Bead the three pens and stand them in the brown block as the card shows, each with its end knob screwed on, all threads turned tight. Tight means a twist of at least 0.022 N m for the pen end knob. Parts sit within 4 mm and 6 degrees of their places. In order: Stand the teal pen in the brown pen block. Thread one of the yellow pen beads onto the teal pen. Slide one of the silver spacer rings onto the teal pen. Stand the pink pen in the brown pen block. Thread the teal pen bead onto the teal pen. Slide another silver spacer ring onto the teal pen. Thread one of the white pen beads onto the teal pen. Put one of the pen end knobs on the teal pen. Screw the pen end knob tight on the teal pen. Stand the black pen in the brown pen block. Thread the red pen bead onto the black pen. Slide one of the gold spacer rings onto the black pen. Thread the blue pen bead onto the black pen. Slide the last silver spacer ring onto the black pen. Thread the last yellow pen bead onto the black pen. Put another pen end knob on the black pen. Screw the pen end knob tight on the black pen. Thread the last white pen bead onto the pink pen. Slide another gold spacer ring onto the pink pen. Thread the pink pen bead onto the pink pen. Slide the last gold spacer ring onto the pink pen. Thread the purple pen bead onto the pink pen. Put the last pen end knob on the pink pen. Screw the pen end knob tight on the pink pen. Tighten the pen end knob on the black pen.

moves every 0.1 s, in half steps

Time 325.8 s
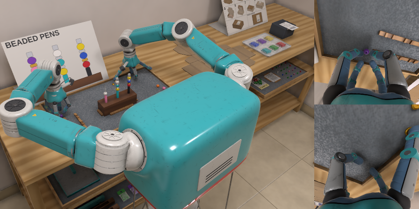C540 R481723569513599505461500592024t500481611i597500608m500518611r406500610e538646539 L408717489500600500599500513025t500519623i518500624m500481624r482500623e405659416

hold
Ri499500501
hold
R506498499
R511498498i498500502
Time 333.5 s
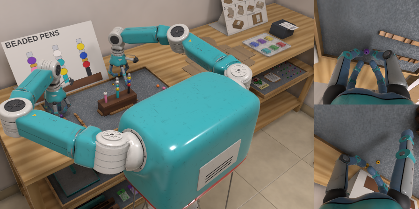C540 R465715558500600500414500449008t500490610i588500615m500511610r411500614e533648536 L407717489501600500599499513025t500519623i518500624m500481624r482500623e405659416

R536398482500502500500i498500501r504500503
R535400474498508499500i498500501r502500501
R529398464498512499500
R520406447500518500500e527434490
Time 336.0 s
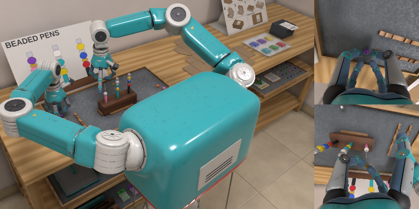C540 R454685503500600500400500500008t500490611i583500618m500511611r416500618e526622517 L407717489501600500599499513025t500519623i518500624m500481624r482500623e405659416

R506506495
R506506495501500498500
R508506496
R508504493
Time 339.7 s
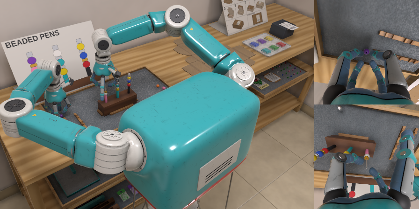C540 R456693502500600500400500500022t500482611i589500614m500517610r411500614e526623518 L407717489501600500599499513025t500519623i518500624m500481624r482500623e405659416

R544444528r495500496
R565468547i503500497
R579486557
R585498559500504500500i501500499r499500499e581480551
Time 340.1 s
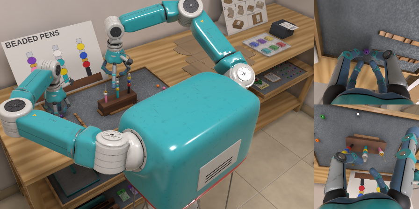C540 R469683512500600500400500500024t500481611i594500610m500518611r404500609e540616527 L407717489501600500599499513025t500519623i518500624m500481624r482500623e405659416

R583502555500510500500i502500498e579482542
R571504546500522500500i502500498e566488532
R557506538500532500500i503500497e553492523
R551510536501536498500i502500498e545494517
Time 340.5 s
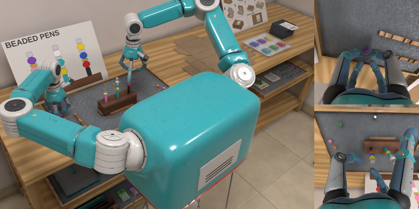C540 R485684522499600500401499515024t500481611i593500611m500518611r405500610e555613534 L407717489501600500599499513025t500519623i518500624m500481624r482500623e405659416

R549514535500538500500i502500498e544496515
R549518532500538500500
R547522531500536500500
R544528531500536500500i502500498
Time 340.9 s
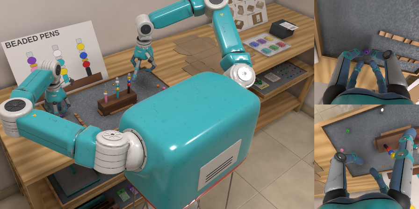C540 R494688529500600501408499539024t500481611i592500612m500518611r405500610e564613538 L408717489501600500599500513025t500519623i518500624m500481624r482500623e405659416

R543534530500536500500
R541538526500536500500i502500498
R538542523500536500500e521508508
R536544525500538500500e517508508
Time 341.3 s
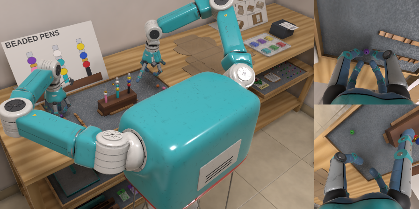C540 R504698536500600500425499566024t500481611i590500613m500518611r405500610e571615540 L408717489501600500599499513025t500519623i518500624m500481624r482500623e405659416

R535544524500538500500
R535544524500536500500
R534544521500536500500
R536544522500536500500
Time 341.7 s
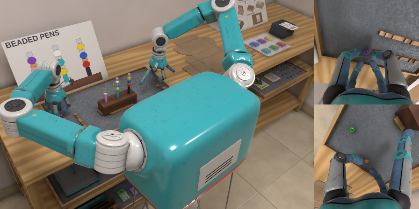C540 R511708542500600500446500584024t500481611i590500614m500518611r405500610e575618543 L407717489501600500599499513025t500519623i518500624m500481624r482500623e405659416

R535542524500536500500e522528517
R532536521500532500500e522528517
R527528518500526500500e517518510
R519518512502518501500e512514507
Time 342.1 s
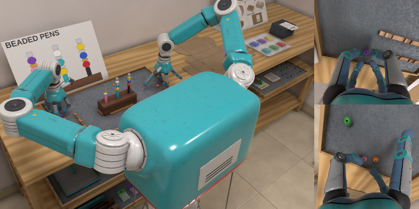C540 R518717547500600500468500595024t500481611i590500614m500518611r405500610e579623546 L407717489501600500599500513025t500519623i518500624m500481624r482500623e405659416

R515512506503512500500e512514507
R508504503500506500500
R502498501500502500500
hold
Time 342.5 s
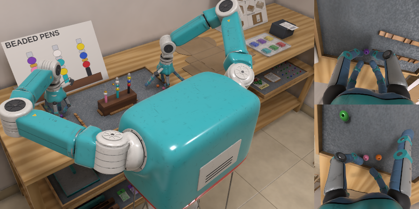C540 R520719548500600500474500597024t500481611i590500614m500518611r405500610e581625547 L407717489501600500599499513025t500519623i518500624m500481624r482500623e405659416

hold
hold
R501510496
R499524494
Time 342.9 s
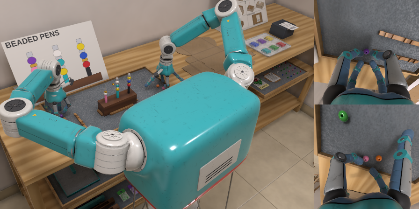C540 R520721547500600501474499597024t500481611i590500614m500518611r405500610e580625547 L407717489501600500599500513025t500519623i518500624m500481624r482500623e405659416

R501530496498500499500
R500526497
R501520498
R501512498
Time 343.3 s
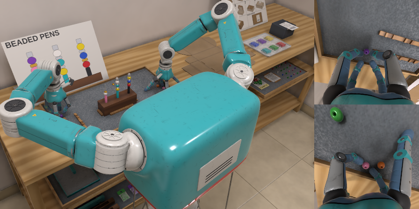C540 R519726547500600500474500597024t500481611i590500614m500518611r405500610e578628548 L407717489501600500599500513025t500519623i518500624m500481624r482500623e405659416

hold
Ri505500496
hold
Ri505500495
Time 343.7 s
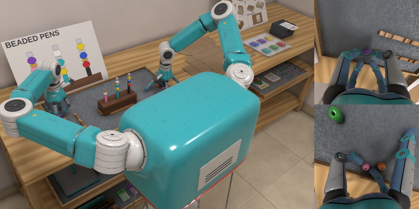C540 R519727547500600500474500597024t500481611i593500611m500518611r405500610e578629548 L407717489501600500599500513025t500519623i518500624m500481624r482500623e405659416

R501498498t500504500i504500496m500497500
Rt500505500i502500498m500496500
hold
Rt500504500m500496500
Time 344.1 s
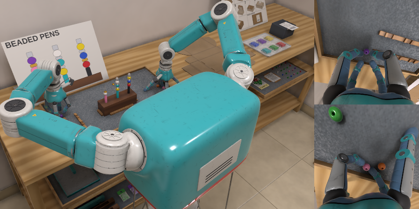C540 R519727547500600500474500597016t500486611i594500611m500515611r405500610e577629548 L407717489501600500599500513025t500519623i518500624m500481624r482500623e405659416

Rt500504500m500496500
Rt500504500m500496500
Rt500500499m500499499
Rt500500499i500500499m500497498r501500501
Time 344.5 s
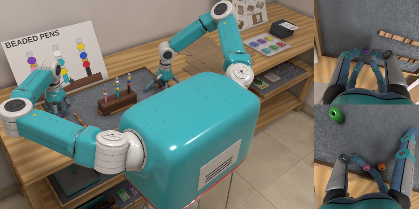C540 R519727547500600500474500597013t500487611i594500611m500514611r405500610e577629548 L407717489501600500599500513025t500519623i518500624m500481624r482500623e405659416

R501496498i499500501r502500502
R501484498t500503499i498500501m500496498r503500502
R497468498500498500500i499500501r503500502
R474450491500490500500i499500501
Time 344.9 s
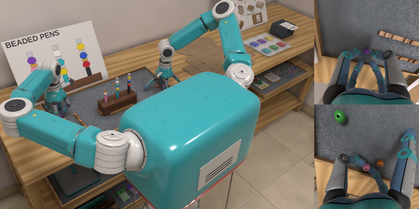C540 R519722547500600500472500596012t500488611i592500612m500513611r409500612e578627548 L408717489500600500599500513025t500519623i518500624m500481624r482500623e405659416

R449436484500480500500i497500502r504500503e471472486
R433430479500474500500i498500501r505500503
R427428477500472500500
R425430476500472500500i498500501
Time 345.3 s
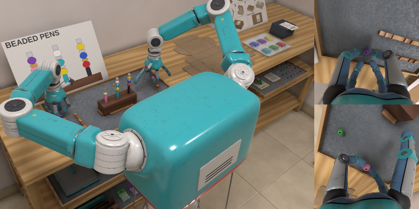C540 R504708542500600500454500589012t500488611i589500614m500513611r414500615e570622544 L407717489500600500599500513025t500519623i518500624m500481624r482500623e405659416

R425430476500472500500
R424430475500472500500
R424432475500472500500e440486473
R423434472500472500500e439488469
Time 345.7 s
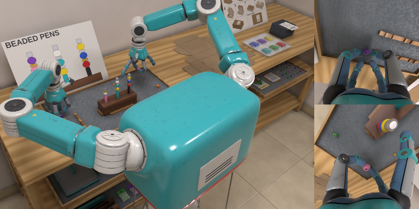C540 R487693537501600500436501577012t500488611i588500615m500513611r414500616e558619540 L407717489500600500599500513025t500519623i518500624m500481624r482500623e405659416

R423436469502472501500e437494467
R421444465502472501500e432500464
R420454457500474500500e429504459
R426472442500474500500e433508457
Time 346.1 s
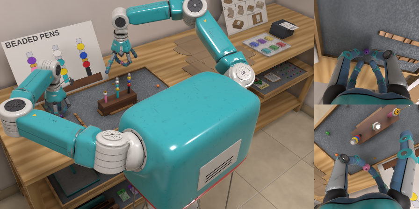C540 R469682529501600500422501562012t500488611i588500615m500513611r414500616e543619532 L407717489500600500599500513025t500519623i518500624m500481624r482500623e405659416

R436492429500472500500e435512456
R447508417500472500500e444514458
R456516412500472503500e451510458
R468514426500478503500
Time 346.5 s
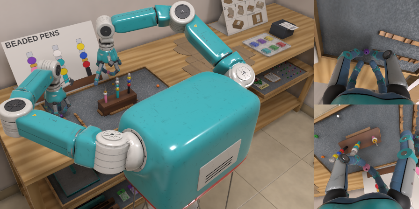C540 R458685511501600500410500544012t500488611i588500615m500513611r414500616e530622522 L407717489501600500599499513025t500519623i518500624m500481624r482500623e405659416

R479508444500484500500
R487504465500490500500
R493500480499494502500
R497498490
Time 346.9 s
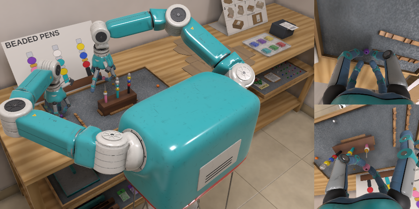C540 R455686504500600500407500538012t500488611i588500615m500513611r414500616e526623518 L407717489501600500599499513025t500519623i518500624m500481624r482500623e405659416

hold
hold
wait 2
R502498497
R505500494
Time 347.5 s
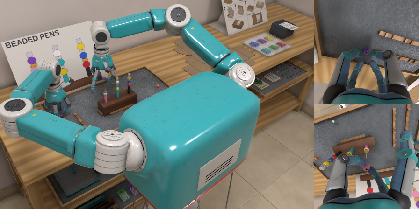C540 R455686504500600499407500538012t500488611i588500615m500513611r414500616e526623518 L407717489501600500599500513025t500519623i518500624m500481624r482500623e405659416

R506502492
R504504491
R504504491
R504504491
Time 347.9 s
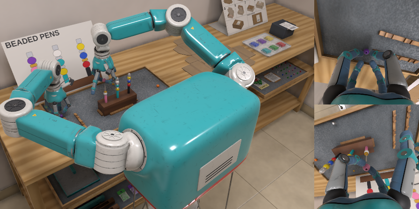C540 R456688502500600499407500538012t500488611i588500615m500513611r414500616e526623518 L407717489501600500599499513025t500519623i518500624m500481624r482500623e405659416

R504506495
R502508497
R501508498
R501508498
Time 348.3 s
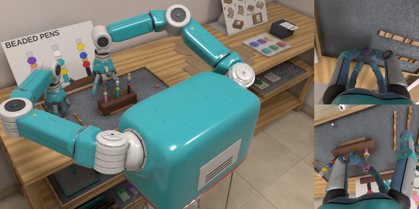C540 R456690502500600499407500538012t500488611i588500615m500513611r414500616e526624519 L407717489501600500599499513025t500519623i518500624m500481624r482500623e405659416

R501508498
R501508498
R503508500t500503498i499500501m500497500
R503508500
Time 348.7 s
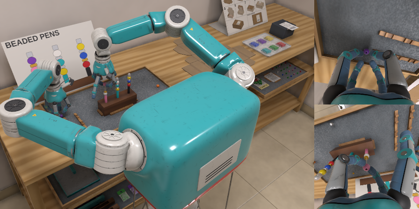C540 R456692502500600499407500538012t500488611i587500615m500513611r414500616e526625519 L407717489501600500599499513025t500519623i518500624m500481624r482500623e405659416

R501508498
R502508497
R501508498m500496497
R501508498
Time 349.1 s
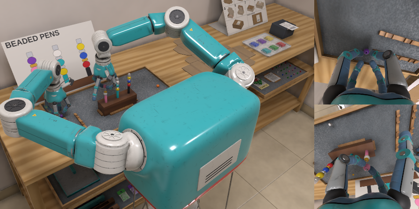C540 R456694502500600499407500538012t500488611i587500616m500514612r414500616e525626520 L407717489501600500599499513025t500519623i518500624m500481624r482500623e405659416

R501508498
R501508498
R503508500
R503508500
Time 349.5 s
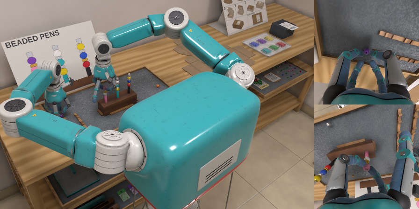C540 R456697502500600499407500538012t500488611i587500616m500513612r414500616e525627520 L407717489501600500599499513025t500519623i518500624m500481624r482500623e405659416

R501508498
R501508498
R501506498
Re499494494
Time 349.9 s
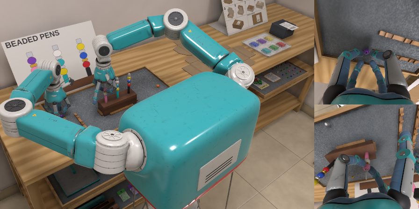C540 R456699502500600499407500538012t500488611i587500616m500513612r414500616e525628520 L407717489501600500599499513025t500519623i518500624m500481624r482500623e405659416

hold
hold
hold
R501496498t500501499
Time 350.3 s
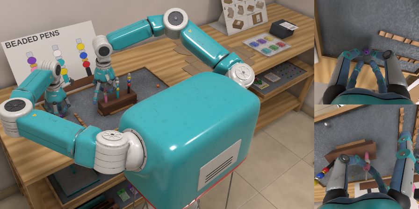C540 R456699502500600499407500538012t500488611i587500616m500513612r414500616e525627519 L407717489501600500599499513025t500519623i518500624m500481624r482500623e405659416

R501494498m500499499
R501492498t500499500m500501500
R501492498t500498500m500502500
R501490498t500497500m500503500
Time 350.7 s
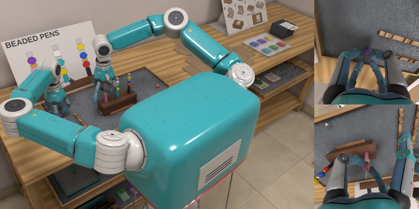C540 R456698502500600499407500538015t500487611i587500616m500515612r414500616e525627519 L407717489501600500599500513025t500519623i518500624m500481624r482500623e405659416

R501482498t500496500m500504500
R501456498t500495500i504500497m500504500r495500497
R500430503i507500495r493500495
R500424523i508500494r492500494
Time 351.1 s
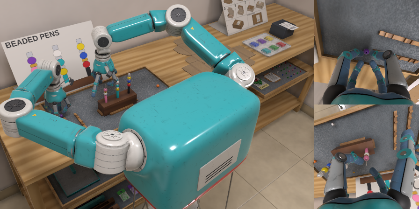C540 R456688502500600499407500538024t500482611i591500613m500519612r409500613e526624519 L407717489501600500599499513025t500519623i518500624m500481624r482500623e405659416

R502436547501500498500i506500495
R502466574i503500497r496500497
R501500591500498500500i502500498e510516523
R502528594500490500500i503500497r498500499
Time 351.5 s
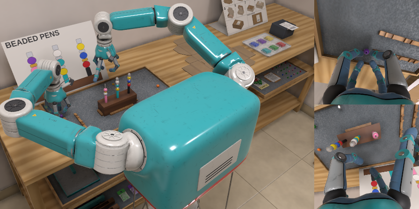C540 R456683520500600499407500536024t500481611i593500611m500519612r404500609e529624522 L407717489501600500599500513025t500519623i518500624m500481624r482500623e405659416

R501542588502478501500
R502554584502472501500
R501562578500470500500
R500568573501468498500
